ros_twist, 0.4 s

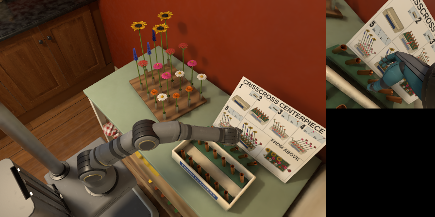R 607 -266 88, 0 0 -100, 100 2 0, 64, tips 13 1 105, 18 77 106, 3 78 105. Base. Camera 55 -422 1017, 38 44 -81, 75 -67 -1

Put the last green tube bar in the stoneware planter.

twist: {linear: {x: -0.003, y: 0.001, z: -0.113}, angular: {x: 0.00, y: 0.00, z: 0.00}}
gripper: {position: 0.064}
thumb: {thumb_x: 0.000, thumb_y: 0.000, thumb_z: 0.000}
index: {index_x: 0.000, index_y: 0.000, index_z: 0.000}
middle: {middle_x: 0.000, middle_y: 0.000, middle_z: 0.000}
cmd_vel: {linear: {x: 0.000, y: 0.000}, angular: {z: 0.000}}
